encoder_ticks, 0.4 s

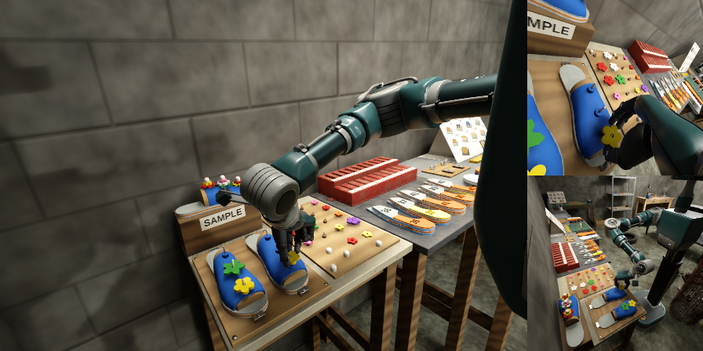R joints 84 2 -107 102 63 -108 151, 435 76 82, 0 0 -100, 66 -76 0, 34, tips 13 22 124, 24 70 125, 6 71 125, -10 43 56, -22 42 51. Torso joints 723. Base. Camera 39 289 419, 87 -38 -32, -42 -90 -10
3007,2074,835,3213,2763,823,3764,34,13,22,124,24,70,125,6,71,125,-10,43,56,-22,42,51,723,0,0,2048

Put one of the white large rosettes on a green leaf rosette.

3048,2164,831,3192,2740,887,3638,41,14,19,124,24,74,125,6,75,125,-10,42,61,-22,40,55,726,0,0,2048
